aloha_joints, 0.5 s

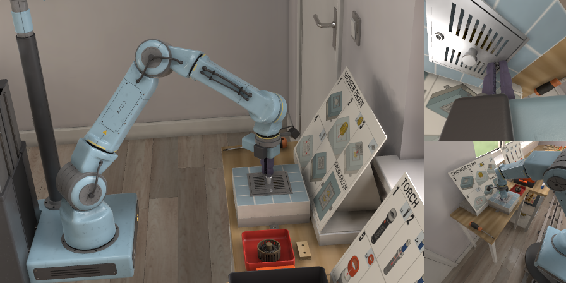R joints -31 35 -48 94 8 75 89, 578 -9 88, 0 0 -100, -70 71 0, 7. Torso joints 346. Base. Camera 404 -1583 1078, 1 87 -49, 100 -5 -5
[-0.535, 0.616, -0.842, 1.642, 0.134, 1.313, 1.551, 0.10, 0.346, 0.000, 0.000, 0.000]

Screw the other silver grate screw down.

[-0.697, 0.773, -1.185, 1.661, 0.329, 1.472, 2.396, 0.00, 0.346, 0.000, 0.000, 0.000]
